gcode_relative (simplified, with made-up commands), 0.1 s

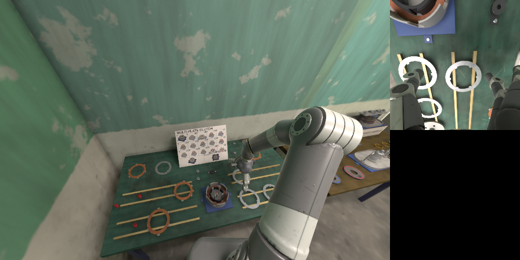R 533 -120 76, 1 1 -100, 99 14 1, 146, tips 0 -86 176, 30 125 157, 0 84 178, -30 122 159. Base. Camera 26 159 865, 78 2 -63, 3 -100 0

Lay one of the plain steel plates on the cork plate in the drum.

G91 G1 X9.2 Y-8.5 Z-2.6 A-0.2 B-0.1 C1.8 S145.9
